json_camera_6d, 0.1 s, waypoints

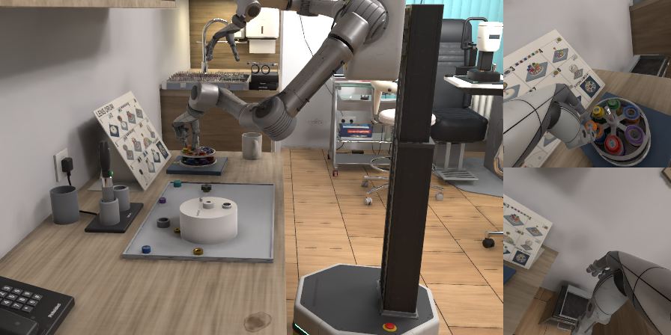R -119 -456 2111, -1 95 30, -96 -9 25, 104, tips 9 -10 133, 25 112 135, 7 113 135, -11 113 131. L -226 -84 1849, 8 90 42, 85 16 -51, 7, tips 16 -34 135, 17 -66 135, 7 -49 67, -11 -46 60. Base. Camera 574, 1 -95 -30
{"right": {"position": [-0.119, -0.456, 2.111], "rotation": [-0.268, 0.285, -0.920, -0.963, -0.088, 0.253], "gripper": 0.104, "thumb": [0.009, -0.010, 0.133], "index": [0.025, 0.112, 0.135], "middle": [0.007, 0.113, 0.135], "ring": [-0.011, 0.113, 0.131]}, "left": {"position": [-0.226, -0.084, 1.849], "rotation": [0.525, -0.398, 0.752, 0.848, 0.163, -0.505], "gripper": 0.007, "thumb": [0.016, -0.034, 0.135], "index": [0.017, -0.066, 0.135], "middle": [0.007, -0.049, 0.067], "ring": [-0.011, -0.046, 0.060]}, "base": [0.000, 0.000, 0.000]}

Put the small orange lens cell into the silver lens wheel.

{"right": {"position": [-0.119, -0.456, 2.110], "rotation": [-0.263, 0.286, -0.921, -0.965, -0.087, 0.249], "gripper": 0.104, "thumb": [0.009, -0.010, 0.133], "index": [0.025, 0.112, 0.135], "middle": [0.007, 0.113, 0.135], "ring": [-0.011, 0.113, 0.131]}, "left": {"position": [-0.228, -0.082, 1.851], "rotation": [0.521, -0.400, 0.754, 0.850, 0.168, -0.499], "gripper": 0.000, "thumb": [0.017, -0.046, 0.131], "index": [0.019, -0.054, 0.132], "middle": [0.007, -0.049, 0.067], "ring": [-0.011, -0.046, 0.060]}, "base": [0.000, 0.000, 0.000]}
